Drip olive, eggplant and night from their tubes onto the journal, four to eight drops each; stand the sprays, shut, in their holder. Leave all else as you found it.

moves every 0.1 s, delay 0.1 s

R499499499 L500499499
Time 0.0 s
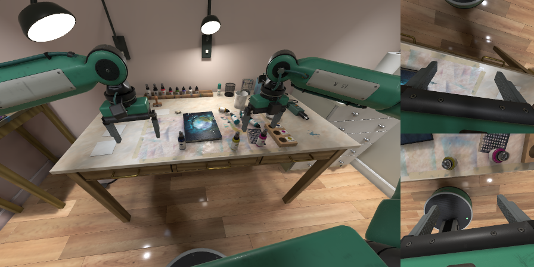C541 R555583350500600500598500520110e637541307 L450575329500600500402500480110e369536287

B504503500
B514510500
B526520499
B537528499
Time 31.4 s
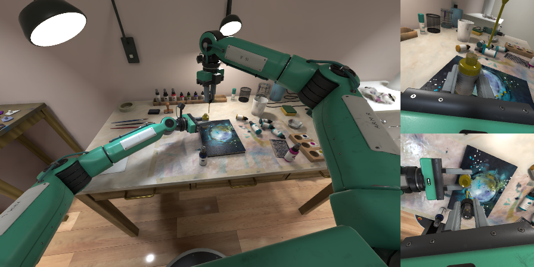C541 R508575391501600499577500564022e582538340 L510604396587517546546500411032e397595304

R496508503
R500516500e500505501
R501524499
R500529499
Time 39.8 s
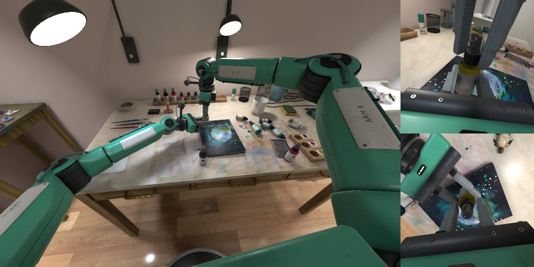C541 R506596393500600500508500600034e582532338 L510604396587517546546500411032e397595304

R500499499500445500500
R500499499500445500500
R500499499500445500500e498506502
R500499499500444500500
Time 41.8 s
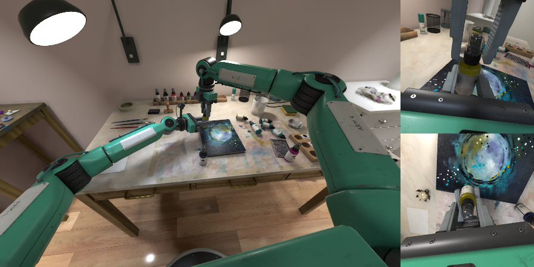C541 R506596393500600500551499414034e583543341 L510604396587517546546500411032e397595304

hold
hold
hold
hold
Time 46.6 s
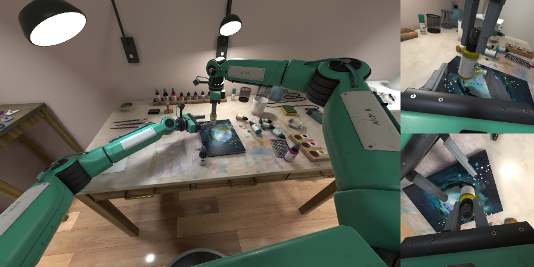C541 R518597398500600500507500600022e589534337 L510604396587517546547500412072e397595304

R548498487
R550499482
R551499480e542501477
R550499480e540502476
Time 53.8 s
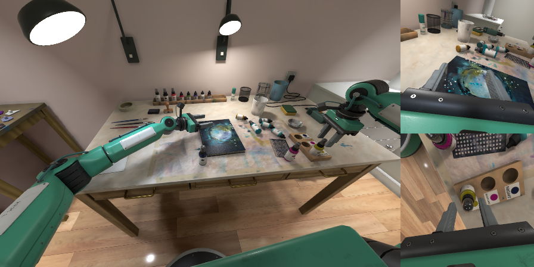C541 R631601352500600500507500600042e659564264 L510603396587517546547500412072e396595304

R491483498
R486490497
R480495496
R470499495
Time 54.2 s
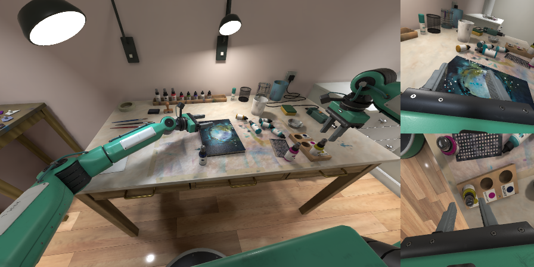C541 R628594352500600500507500600042e658562266 L510603396587517546547500412072e396595304

R461501494
R456502494
R456503493
R463502494
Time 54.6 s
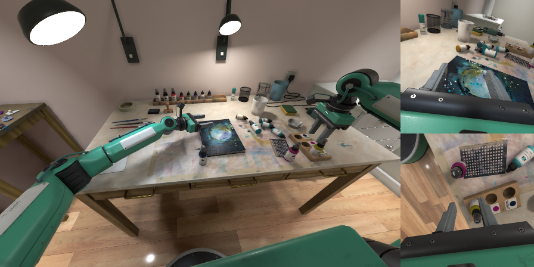C541 R613594350501600500507500600042e657560270 L510603396587517546547500412072e396595304

R473501495
R486500497
R495499498
hold
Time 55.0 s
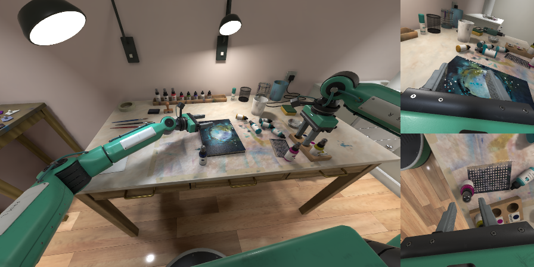C541 R602595348500600500507500600042e656558274 L510603396587517546547500412072e396595304

hold
hold
hold
hold
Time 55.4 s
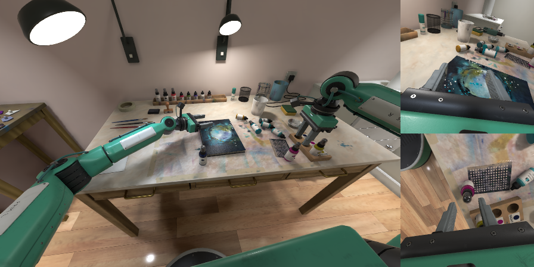C541 R602595348500600500507500600042e656558274 L510603396587517546547500412072e396595304

hold
hold
hold
hold
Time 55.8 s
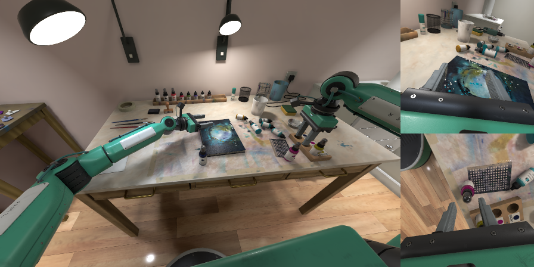C541 R602595348500600500507500600042e656558274 L510603396587517546547500412072e396595304

hold
hold
hold
R499507499
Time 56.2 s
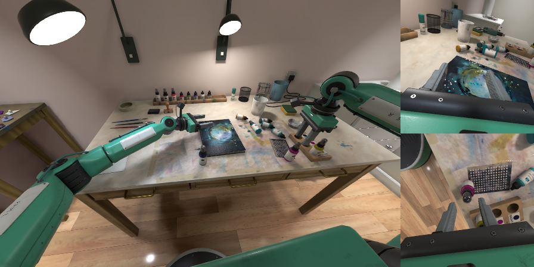C541 R602595348500600500507500600042e656558274 L510603396587517546547500412072e396595304

R498516500
R498523500
R498524500
R499521499
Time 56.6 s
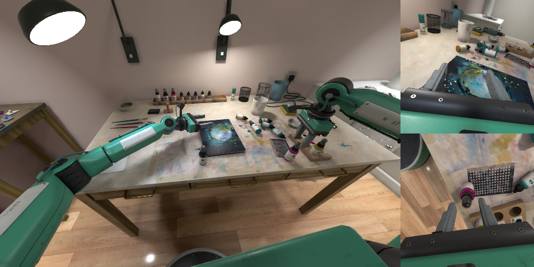C541 R601601348500600500507500600042e656559274 L510603396587517546547500412072e396595304

R499516499
R499509499
hold
hold
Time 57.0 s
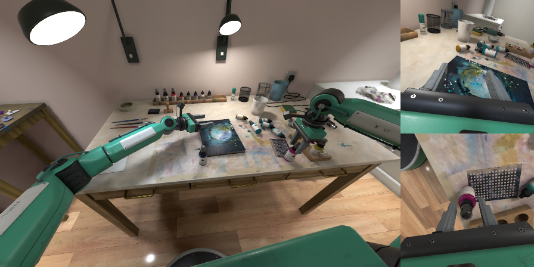C541 R601609348500600500507500600042e656560273 L510603396587517546547500412072e396595304

hold
hold
hold
R500498499
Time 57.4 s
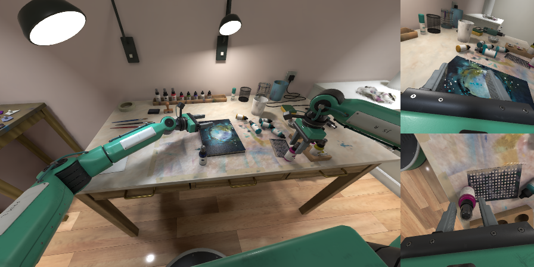C541 R601609348500600500507500600042e657560273 L510603396587517546547500412072e396595304

hold
hold
R499498499
hold
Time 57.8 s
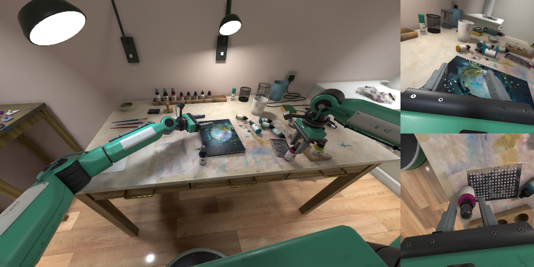C541 R601609348500600500507500600042e657560273 L510603396587517546547500412072e396595304

hold
hold
hold
hold
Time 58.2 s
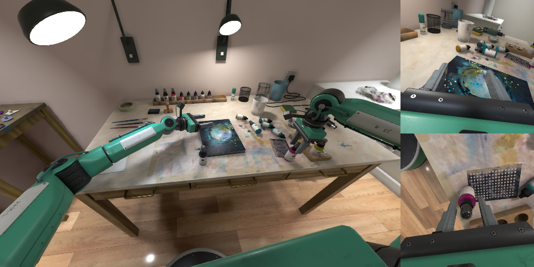C541 R601609348500600500507500600042e657560273 L510603396587517546547500412072e396595304

hold
hold
hold
hold
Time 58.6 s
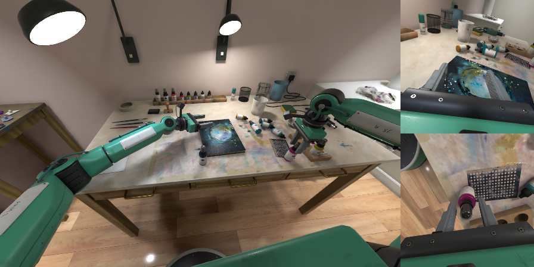C541 R601609348500600500507500600042e657560273 L510603396587517546547500412072e396595304

hold
R499499499501500500460
R499499499501500500460
R500499499500500500466
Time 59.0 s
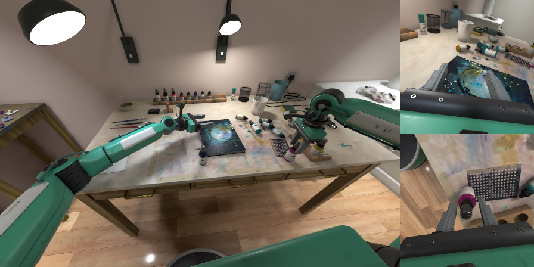C541 R601609349500600500507500600034e657560273 L510603396587517546547500412072e396595304

hold
hold
hold
hold
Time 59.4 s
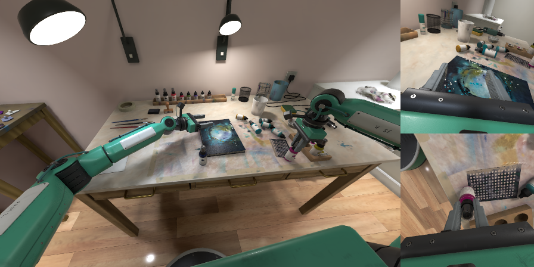C541 R601609349500600500507500600022e657560273 L510603396587517546547500412072e396595304

hold
hold
R499487499
R499475499501501500500
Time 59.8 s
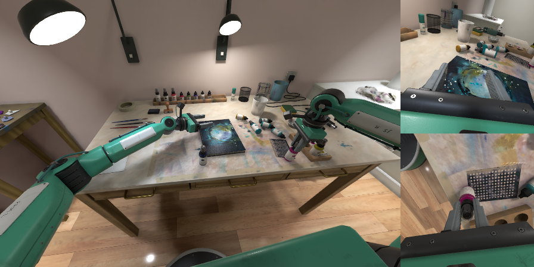C541 R601609349500600500507500600022e657560273 L510603396587517546547500412072e396595304

R497471500
R495476501500502500500
R490483505
R485488508500502500500e493487517
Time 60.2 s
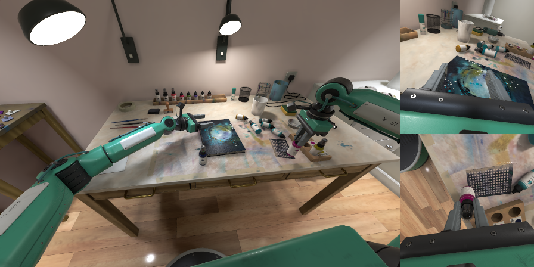C541 R600598349500600501509499600022e656558276 L510603396587517546547500412072e396595305

R477493514500502500500e490481524
R469495519500502500500e486480532
R461498524500502500500
R455499528500502500500
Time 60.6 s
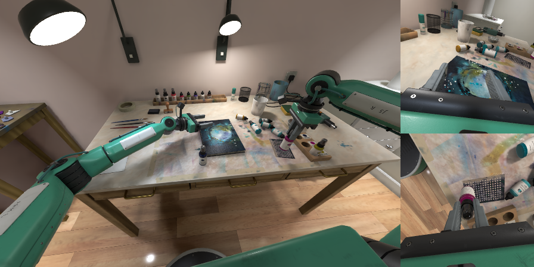C541 R590596356500600500512500599022e650550288 L510603396587517546547500412072e396595304

R453498529501502500500
R452498530501502500500
R453498530501502500500
R453498530500502501500e461483542
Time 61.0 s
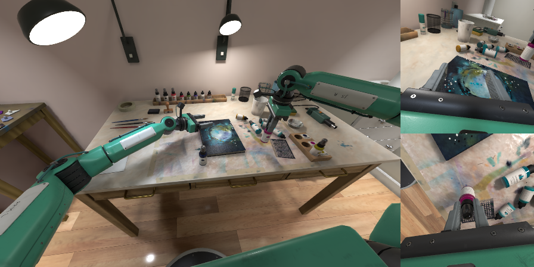C541 R573596367500600500514500599022e641544302 L510603396587517546547500412072e396595304

R453497529500502501500
R453497529501502500500
R452498529501502500500
R453498530501502500500
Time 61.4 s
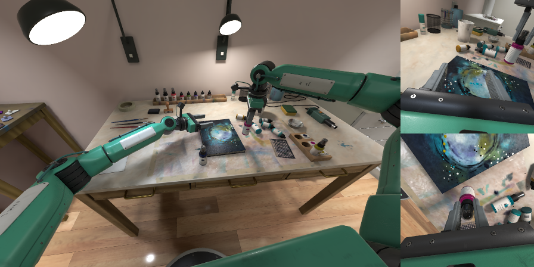C541 R551596381500600500518500598022e620538322 L510603396587517546547500412072e396595304

R453498530501502500500
R453498529501502500500
R455498525500502500500
R458498519500502500500
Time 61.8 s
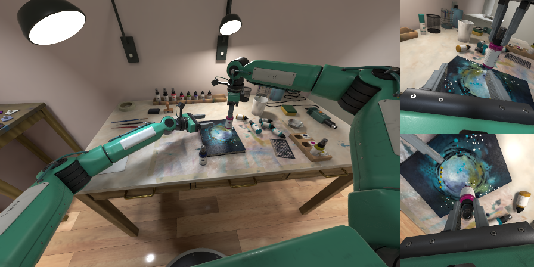C541 R534596392500600500520500598022e605537331 L510603396587517546547500412072e396595304

R462498511501502500500
R467498504501502500500
R470498496501502500500
R472498490500502500500e479496505
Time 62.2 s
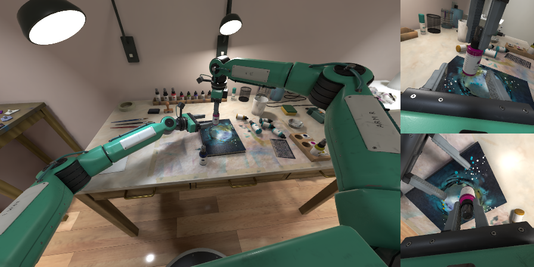C541 R518596398500600500523500597022e590537337 L510603396587517546547500412072e397595304

R474499487
R478498488500501501500
R487499492
hold
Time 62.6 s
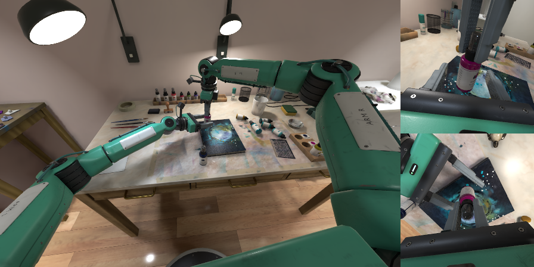C541 R507596394500600500525500597022e584535339 L510603396587517546547500412072e397595304

hold
hold
hold
hold
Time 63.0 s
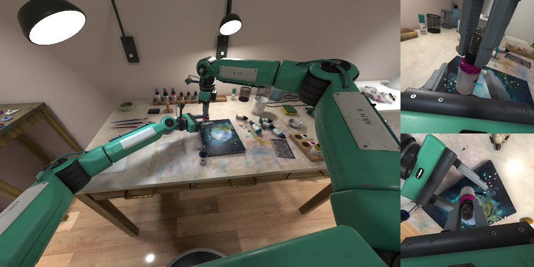C541 R506596393499600500525500597022e583535339 L510603396587517546547500412072e397595304

hold
hold
hold
hold
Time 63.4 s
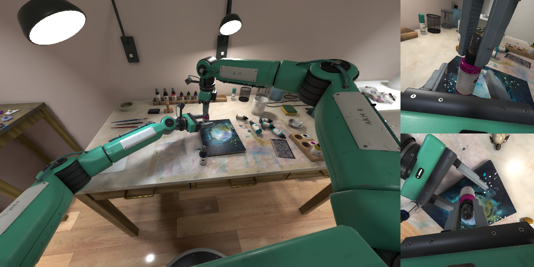C541 R506596393499600500525500597022e583535339 L510603396587517546547500412072e397595304

hold
hold
hold
hold
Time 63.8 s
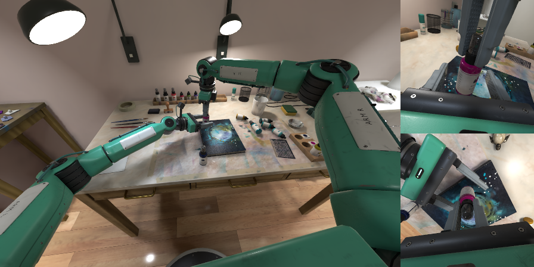C541 R506596393499600500525500597022e583535339 L510603396587517546547500412072e397595304

hold
hold
hold
L501497499500500500460
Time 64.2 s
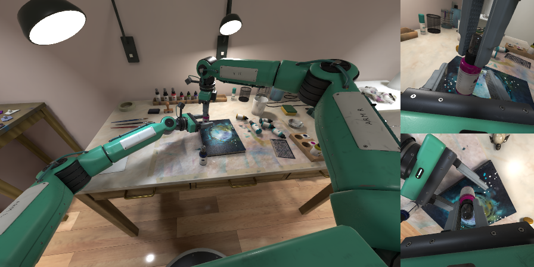C541 R506596393499600500525500597022e583535339 L510603396587517546547500412072e397595304

L502496499500500500460
L502496499500500500460
L501498499500500500460
L500499499500500500490
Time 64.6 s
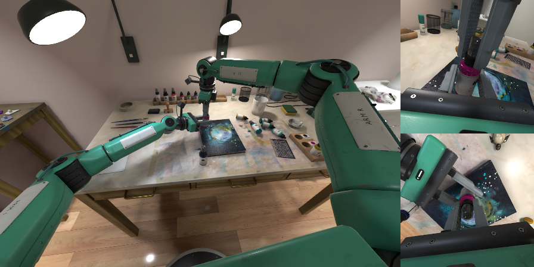C541 R506596393499600500525500597022e583535339 L511602396587517546547500412033e397594305

L500499499500500500490
L500499499500500500490
hold
hold
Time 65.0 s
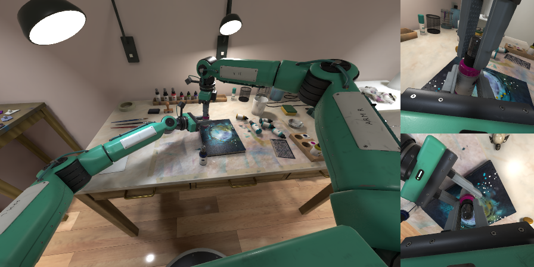C541 R506596393499600500525500597022e583535339 L511602396587517546547500411033e397594305

hold
hold
hold
hold
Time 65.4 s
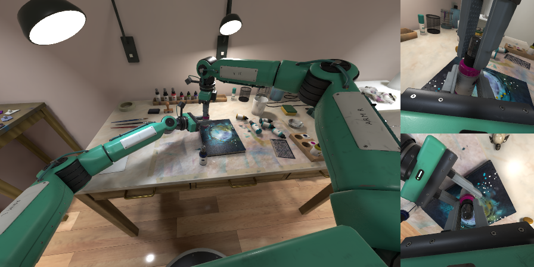C541 R506596393499600500525500597022e583535339 L511602396587517546547500411033e397594305

R499498499500477499500
R499498499500455499500
R499499499501444500500
R500499499501443500500 L501499498
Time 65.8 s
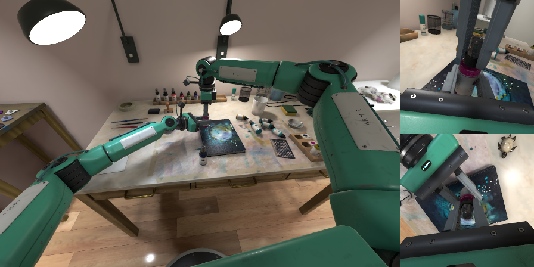C541 R506595393500600500495500600022e583536339 L511602396587517546547499412033e397594305

R500498499501442500500
R500498499501442500500
R499498500501443500500e497505502
R499499500501443500500
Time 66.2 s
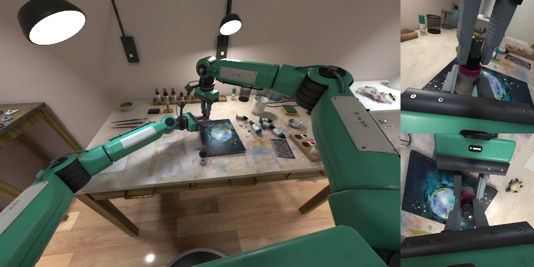C541 R506595393500600500417500556022e584540340 L511602396587517546547499412033e397594305

R499498500501443500500
R499499499501443501500
R499498500501443501500
R499498500501443501500
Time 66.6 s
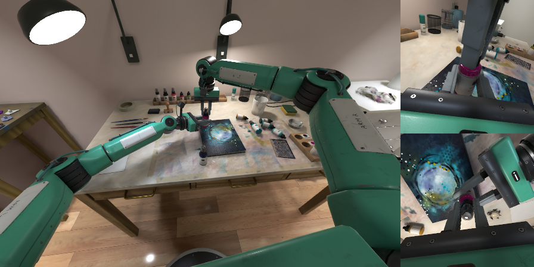C541 R506595393500600500401500489022e584541340 L510602396587517546547499412033e397594305

R498498500501443501500e498503501
R498499499501443501500
R498498499501443501500
R498498499500443501500
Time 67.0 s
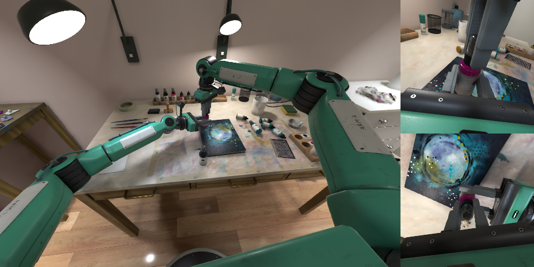C541 R506595393501600500440501420022e584542340 L510602396587517546547499412033e397594305

R498498499500443501500
R498499499500443501500
R498499498500442501500
R498498498500442501500
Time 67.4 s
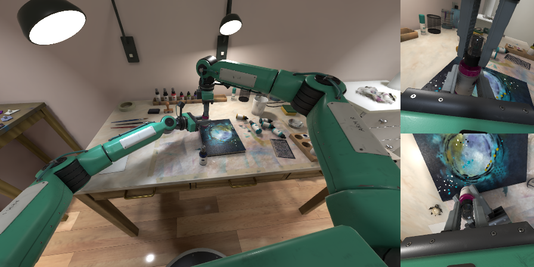C541 R506595393501600501517500401022e584545341 L510602396587517546547499412033e397594304

R498498498500443501500e498503501
R498498498500443500500
R498498498500442500500
R498499498499442500500
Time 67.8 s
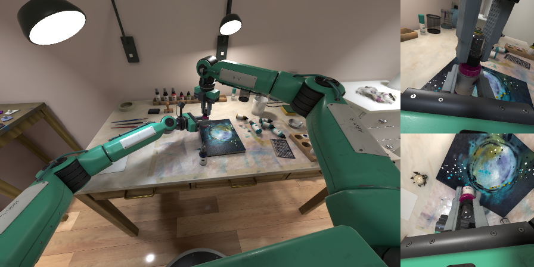C541 R506595393500600501584500445022e584546341 L511602396587517546547499412033e397594304

R498499498499443500500
R498498498500443500500
R499498498500443500500e497501501
R499498498500446500500
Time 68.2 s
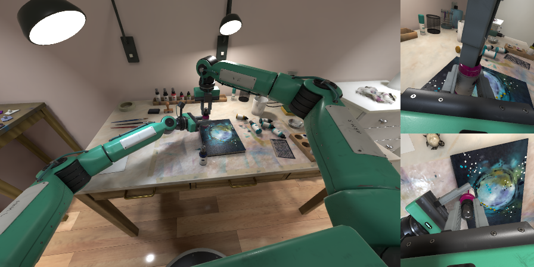C541 R506595393500600501597500524022e584548341 L511602396587517546547499412033e397594304

R499498498500465500500
R499499498
hold
hold
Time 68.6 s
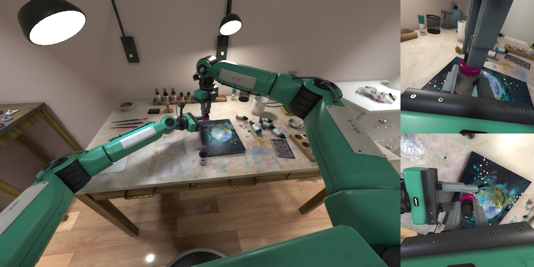C541 R506595393500600501573500569022e584548341 L511602396587517546547499412033e397594304

hold
hold
hold
R499499498500500500512
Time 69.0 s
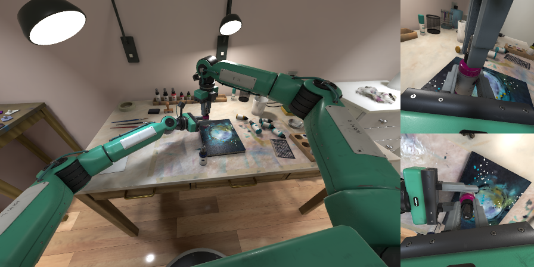C541 R506595393500600501573500569022e584548341 L511602396587517546547499412033e397594304

hold
hold
hold
R500499499500501500500
